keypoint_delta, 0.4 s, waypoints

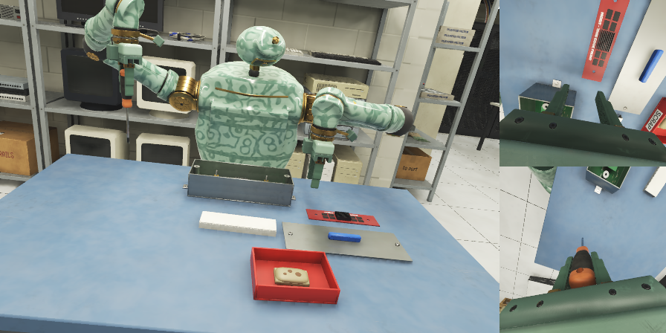R -313 188 947, 0 100 -1, 60 -1 -80, 31. L 220 365 886, -1 100 1, 0 1 -100, 50. Base. Camera 463, 4 36 93, 99 -12 0

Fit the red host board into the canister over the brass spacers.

R500500500519499475482500525 L597507477500499498500500498 B500500500
